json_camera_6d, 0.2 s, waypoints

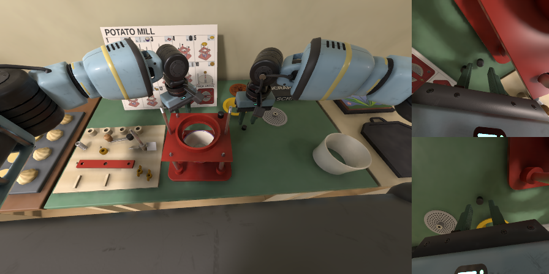R 155 -62 521, 1 55 83, -100 6 -3, 37. L -86 -80 535, 1 56 83, -76 54 -36, 35. Base. Head -4 56. Camera 454, 0 -56 -83
{"right": {"position": [0.155, -0.062, 0.521], "rotation": [0.071, 0.832, -0.550, -0.997, 0.063, -0.034], "gripper": 0.037}, "left": {"position": [-0.086, -0.080, 0.535], "rotation": [0.649, 0.623, -0.437, -0.761, 0.541, -0.358], "gripper": 0.035}, "base": [0.000, 0.000, 0.000], "head": [-0.065, 0.984]}

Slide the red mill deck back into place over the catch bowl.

{"right": {"position": [0.154, -0.062, 0.523], "rotation": [0.072, 0.831, -0.552, -0.997, 0.064, -0.034], "gripper": 0.037}, "left": {"position": [-0.088, -0.064, 0.563], "rotation": [0.629, 0.643, -0.438, -0.778, 0.528, -0.341], "gripper": 0.000}, "base": [0.000, 0.000, 0.000], "head": [-0.065, 0.982]}
